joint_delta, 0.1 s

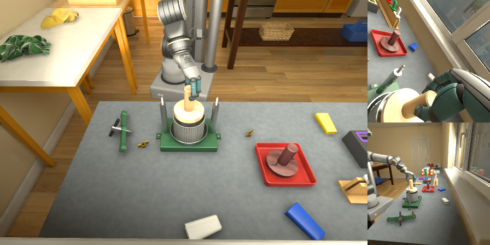R joints 3 -10 18 109 21 47 -31, 428 165 210, 0 0 -100, 80 60 0, 24, tips 14 20 104, 18 55 105, 3 57 105. Torso joints 432. Base. Camera 868 257 576, -65 -17 -74, -25 97 0

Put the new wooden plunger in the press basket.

R500500499506502494497485t502520494i500487496m501493497 B500500500
